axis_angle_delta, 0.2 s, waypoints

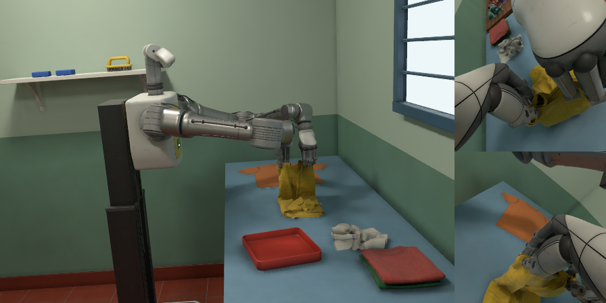R 558 120 972, 0 17 -98, 12 98 17, 0, tips 18 46 132, 25 61 135, 7 63 135, -12 57 132. L 668 123 971, 0 18 -98, -12 98 18, 2, tips 17 -43 133, 25 -61 135, 7 -62 135, -11 -58 132. Base. Camera 336 -1795 1482, -1 98 -22, 100 -1 -7

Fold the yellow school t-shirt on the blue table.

right position: 0.0 -0.6 -0.2; rotation: 0.99 0.17 0.01 0.2; thumb: 0.0 1.0 -0.4; index: -0.1 -0.8 -0.3; middle: 0.0 -0.4 -0.2; ring: 0.0 -0.1 0.0
left position: 0.0 -0.7 -0.2; rotation: 0.76 -0.65 -0.02 0.6; gripper: 0.0; thumb: 0.1 -1.2 -0.5; index: -0.2 0.8 -0.3; middle: 0.0 0.3 -0.2; ring: 0.0 0.0 0.0
base: 0.0 0.0 0.0
